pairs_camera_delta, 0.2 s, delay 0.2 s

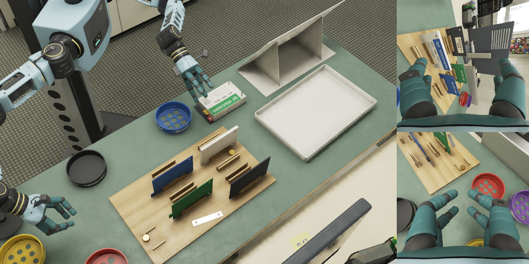R -381 255 1201, 71 40 58, 2 81 -58, 17, tips 19 -16 131, 19 17 131, -19 16 131, -19 -16 131. L 16 -131 1382, 52 85 -5, 11 -13 -99, 112, tips 19 71 129, 19 -70 129, -19 -71 129, -19 70 129. Base. Camera 1297, 0 -58 -81

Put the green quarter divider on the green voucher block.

R: position x=+0 y=+0 z=+0 grip=-1 index index_x=+0 index_y=+0 index_z=+0 middle middle_x=+0 middle_y=-1 middle_z=+0 ring ring_x=+0 ring_y=+0 ring_z=+0 | L: position x=+0 y=+0 z=+0 thumb thumb_x=+0 thumb_y=+0 thumb_z=+0 index index_x=+0 index_y=+0 index_z=+0 middle middle_x=+0 middle_y=+1 middle_z=+0 ring ring_x=+0 ring_y=+0 ring_z=+0 | base forward=-41 left=-47 turn_left=+13.2
